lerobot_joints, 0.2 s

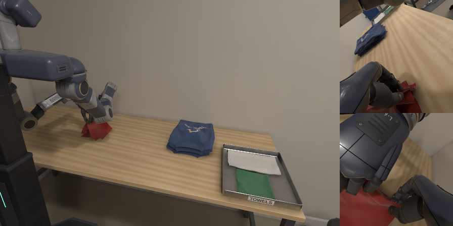R joints -4 48 -19 53 49 -88 -72, 549 7 126, 0 0 -100, -5 100 0, 1, tips 16 35 125, 21 51 126, 4 51 125, -12 47 122, -28 49 110. L joints 6 26 -30 90 45 -92 -55, 427 -4 126, 0 0 -100, -4 100 0, 0, tips 15 -37 125, 21 -52 126, 4 -50 127, -12 -47 121, -27 -49 109. Torso joints 681. Base. Camera -624 -801 734, 89 21 -40, 25 -97 4
{"right_j1.pos": -3.5, "right_j2.pos": 47.8, "right_j3.pos": -18.7, "right_j4.pos": 53.4, "right_j5.pos": 49.2, "right_j6.pos": -88.0, "right_j7.pos": -71.7, "right_grip.pos": 1, "right_thumb_x.pos": 16.2, "right_thumb_y.pos": 34.9, "right_thumb_z.pos": 124.5, "right_index_x.pos": 21.5, "right_index_y.pos": 50.9, "right_index_z.pos": 125.6, "right_middle_x.pos": 3.6, "right_middle_y.pos": 51.0, "right_middle_z.pos": 125.1, "right_ring_x.pos": -12.1, "right_ring_y.pos": 47.2, "right_ring_z.pos": 121.8, "right_little_x.pos": -27.6, "right_little_y.pos": 49.4, "right_little_z.pos": 109.6, "left_j1.pos": 6.4, "left_j2.pos": 25.8, "left_j3.pos": -29.9, "left_j4.pos": 89.8, "left_j5.pos": 45.4, "left_j6.pos": -91.9, "left_j7.pos": -55.0, "left_grip.pos": 0, "left_thumb_x.pos": 15.2, "left_thumb_y.pos": -36.6, "left_thumb_z.pos": 125.3, "left_index_x.pos": 21.2, "left_index_y.pos": -52.0, "left_index_z.pos": 125.9, "left_middle_x.pos": 4.4, "left_middle_y.pos": -50.1, "left_middle_z.pos": 126.5, "left_ring_x.pos": -12.1, "left_ring_y.pos": -47.3, "left_ring_z.pos": 121.4, "left_little_x.pos": -27.3, "left_little_y.pos": -49.2, "left_little_z.pos": 109.3, "t1.pos": 681.5, "forward.pos": 0.0, "left.pos": 0.0, "turn_left.pos": 0.0}

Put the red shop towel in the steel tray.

{"right_j1.pos": -3.5, "right_j2.pos": 49.8, "right_j3.pos": -18.3, "right_j4.pos": 56.1, "right_j5.pos": 49.5, "right_j6.pos": -91.6, "right_j7.pos": -68.6, "right_grip.pos": 0, "right_thumb_x.pos": 16.2, "right_thumb_y.pos": 47.1, "right_thumb_z.pos": 120.7, "right_index_x.pos": 20.0, "right_index_y.pos": 43.5, "right_index_z.pos": 123.3, "right_middle_x.pos": 4.0, "right_middle_y.pos": 47.5, "right_middle_z.pos": 123.4, "right_ring_x.pos": -12.1, "right_ring_y.pos": 47.2, "right_ring_z.pos": 121.8, "right_little_x.pos": -27.6, "right_little_y.pos": 49.4, "right_little_z.pos": 109.6, "left_j1.pos": 5.7, "left_j2.pos": 28.8, "left_j3.pos": -29.1, "left_j4.pos": 92.1, "left_j5.pos": 46.9, "left_j6.pos": -95.6, "left_j7.pos": -51.3, "left_grip.pos": 0, "left_thumb_x.pos": 16.2, "left_thumb_y.pos": -51.6, "left_thumb_z.pos": 120.6, "left_index_x.pos": 20.4, "left_index_y.pos": -44.3, "left_index_z.pos": 123.1, "left_middle_x.pos": 4.7, "left_middle_y.pos": -43.9, "left_middle_z.pos": 123.5, "left_ring_x.pos": -12.1, "left_ring_y.pos": -47.3, "left_ring_z.pos": 121.4, "left_little_x.pos": -27.3, "left_little_y.pos": -49.2, "left_little_z.pos": 109.3, "t1.pos": 681.5, "forward.pos": 0.0, "left.pos": 0.0, "turn_left.pos": 0.0}
